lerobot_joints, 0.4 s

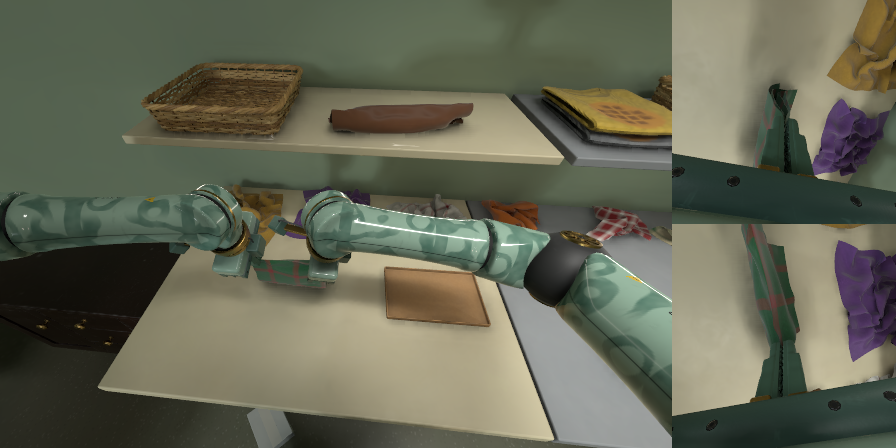R joints 74 7 -85 97 81 -100 27, 454 73 956, 33 18 -93, 94 1 34, 2. L joints 84 53 -97 123 82 -89 12, 452 212 955, 35 0 -94, 94 1 35, 3. Torso joints 369. Base. Head 6 46. Camera 136 8 1407, 69 7 -72, 10 -100 0
{"right_j1.pos": 73.9, "right_j2.pos": 7.1, "right_j3.pos": -84.8, "right_j4.pos": 96.9, "right_j5.pos": 80.5, "right_j6.pos": -100.3, "right_j7.pos": 26.9, "right_grip.pos": 2, "left_j1.pos": 84.3, "left_j2.pos": 52.6, "left_j3.pos": -96.8, "left_j4.pos": 122.6, "left_j5.pos": 81.6, "left_j6.pos": -88.8, "left_j7.pos": 12.4, "left_grip.pos": 3, "t1.pos": 368.7, "forward.pos": 0.0, "left.pos": 0.0, "turn_left.pos": 0.0, "pan.pos": 5.6, "tilt.pos": 45.8}

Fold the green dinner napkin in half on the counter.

{"right_j1.pos": 71.1, "right_j2.pos": 7.6, "right_j3.pos": -87.8, "right_j4.pos": 100.9, "right_j5.pos": 76.1, "right_j6.pos": -100.4, "right_j7.pos": 31.3, "right_grip.pos": 2, "left_j1.pos": 80.6, "left_j2.pos": 53.9, "left_j3.pos": -98.6, "left_j4.pos": 126.5, "left_j5.pos": 75.1, "left_j6.pos": -88.4, "left_j7.pos": 16.4, "left_grip.pos": 3, "t1.pos": 368.7, "forward.pos": 0.0, "left.pos": 0.0, "turn_left.pos": 0.0, "pan.pos": 5.6, "tilt.pos": 45.9}
